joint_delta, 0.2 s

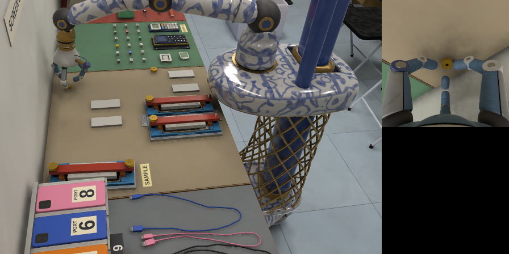R joints 8 75 -6 39 6 61 -31, 717 -113 24, 8 -2 -100, 94 33 7, 34, tips 0 -25 133, 22 13 132, -22 13 132. Torso joints 581. Base. Camera 559 1143 892, -18 -73 -66, -98 19 7

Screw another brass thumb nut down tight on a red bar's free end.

R499512501481499507498500t500500500i500500500m500500500 B500500500
